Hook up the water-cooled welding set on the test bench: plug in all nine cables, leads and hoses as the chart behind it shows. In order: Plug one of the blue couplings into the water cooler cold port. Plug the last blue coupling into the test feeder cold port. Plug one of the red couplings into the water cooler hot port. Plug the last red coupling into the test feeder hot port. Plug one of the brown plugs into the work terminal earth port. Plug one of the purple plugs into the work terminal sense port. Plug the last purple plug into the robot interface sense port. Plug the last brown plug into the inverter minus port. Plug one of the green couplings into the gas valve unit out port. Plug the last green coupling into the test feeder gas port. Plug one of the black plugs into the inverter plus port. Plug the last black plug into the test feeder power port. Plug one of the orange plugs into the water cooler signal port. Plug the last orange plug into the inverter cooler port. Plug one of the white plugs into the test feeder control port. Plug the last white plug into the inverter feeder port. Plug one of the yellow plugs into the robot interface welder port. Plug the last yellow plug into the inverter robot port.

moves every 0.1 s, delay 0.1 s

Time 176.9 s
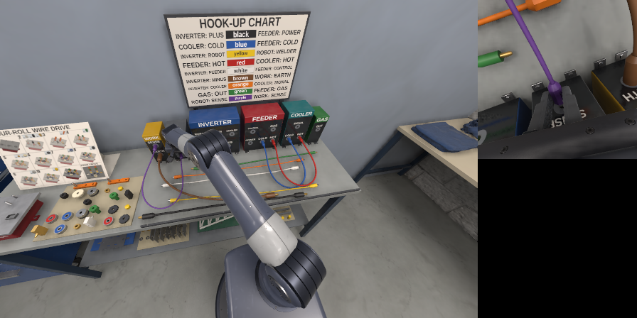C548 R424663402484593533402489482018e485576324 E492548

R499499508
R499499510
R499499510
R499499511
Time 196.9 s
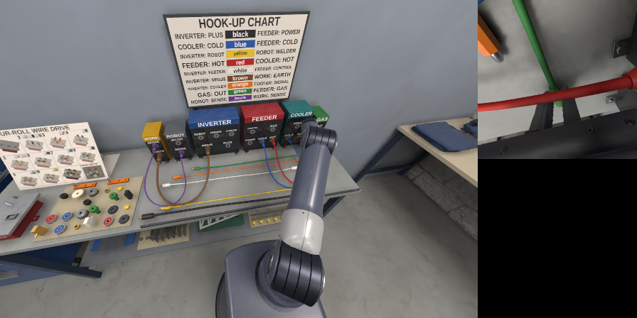C548 R620673420542590508481500598015e568586343 E492548

R510492488497485496500
R512498485496482495500
R515498481497482495500
R517498479497482495500
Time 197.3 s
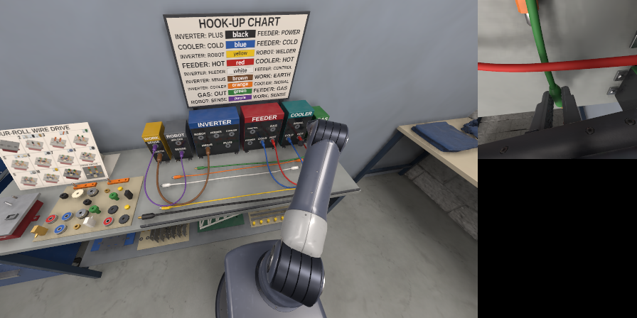C548 R625669414545588514460506591015e570577339 E492548

R516497480497482495500
R515496483497482495500
R513495486496482495500
R511493489496482495500
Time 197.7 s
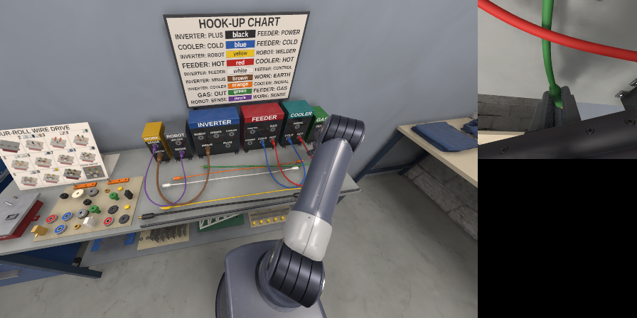C548 R632668407546586522437514577015e574570333 E492548

R511490492497482495500
R509486497497482495500
R507482502497482495500
R504479507497482495500
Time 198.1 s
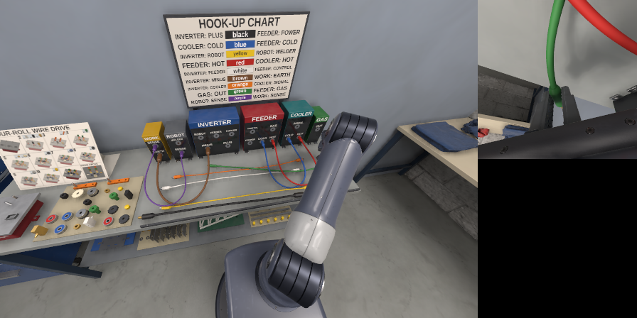C548 R636664405546584530421523556015e576565328 E492548

R501478513497482495500
R498480517496482495500
R496484518496482494500
R494487520497481494500
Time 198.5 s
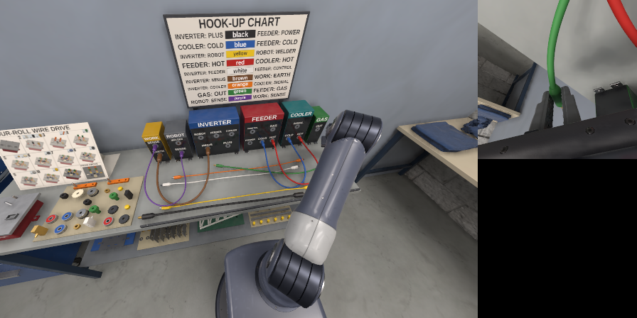C548 R636655411543582538411532532015e576563326 E492548

R493490522497481495500
R492493524497482495500
R491495525497482495500
R491496523497481495500
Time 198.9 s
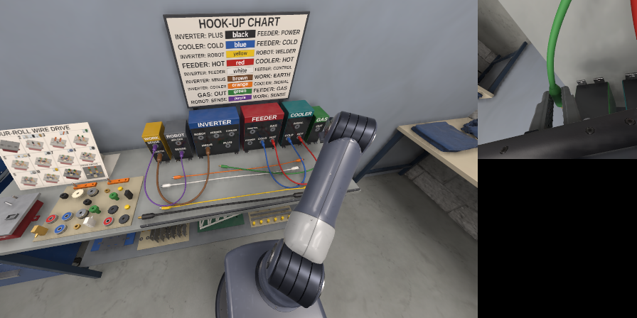C548 R633652421538581545409540505015e575565328 E492548

R491497520497482495500
R492497521498489497500
R493498521499495499500
R496498514
